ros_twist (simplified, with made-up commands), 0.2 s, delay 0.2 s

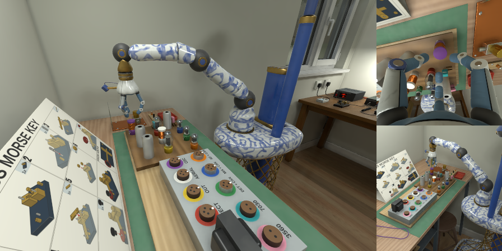R 651 -78 143, 0 -1 -100, -63 -77 1, 47, tips 0 -32 146, 27 16 146, -27 15 146. Base. Camera 698 700 434, -36 -82 -44, -92 39 1

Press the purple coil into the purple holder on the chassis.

twist: {linear: {x: 0.000, y: 0.000, z: 0.000}, angular: {x: 0.00, y: 0.00, z: 0.00}}
gripper: {position: 0.047}
thumb: {thumb_x: 0.000, thumb_y: 0.000, thumb_z: 0.000}
index: {index_x: 0.000, index_y: 0.000, index_z: 0.000}
middle: {middle_x: 0.000, middle_y: 0.000, middle_z: 0.000}
cmd_vel: {linear: {x: 0.000, y: 0.000}, angular: {z: 0.00}}
